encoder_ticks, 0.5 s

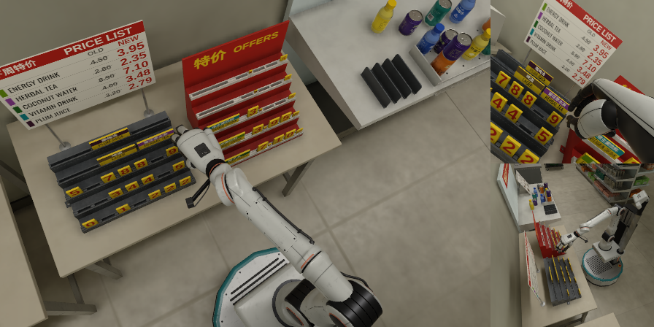R joints -7 -11 113 -28 23 20, 661 62 184, 38 -1 -92, 92 -3 38, 12, tips 24 69 171, 30 104 178, 6 101 178, -13 47 95, -28 47 89. Torso joints 262. Base. Camera 223 278 1353, 24 -28 -93, -58 -81 9
1969,1926,3338,1732,2305,2275,12,24,69,171,30,104,178,6,101,178,-13,47,95,-28,47,89,262,0,0,2048

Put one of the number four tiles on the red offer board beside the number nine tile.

1787,1999,3345,1265,2385,2791,12,24,69,172,30,104,179,5,100,179,-13,46,95,-27,48,89,262,0,0,2048
